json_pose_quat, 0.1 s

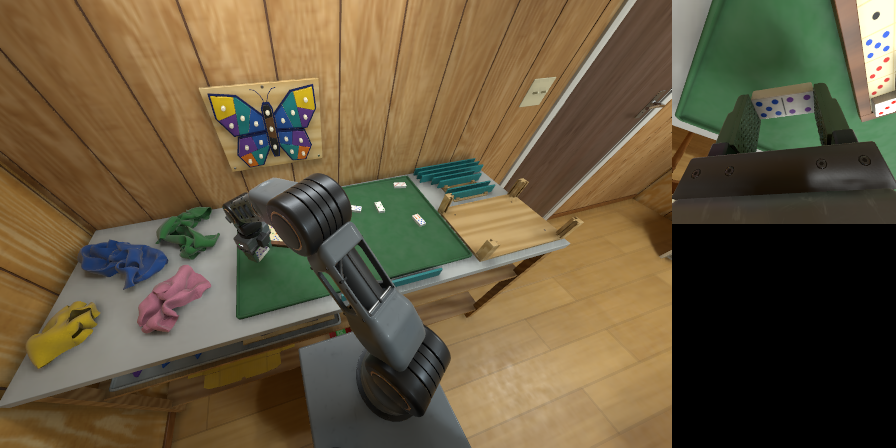R 496 266 82, 0 0 -100, 75 -66 0, 56. Base. Camera 15 144 689, 64 -19 -75, -28 -96 0
{"arm": {"position": [0.496, 0.266, 0.082], "rotation": [0.001, -0.911, -0.412, 0.001], "gripper": 0.056}, "base": [0.000, 0.000, 0.000]}

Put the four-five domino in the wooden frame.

{"arm": {"position": [0.543, 0.255, 0.082], "rotation": [0.003, -0.973, -0.232, 0.000], "gripper": 0.046}}
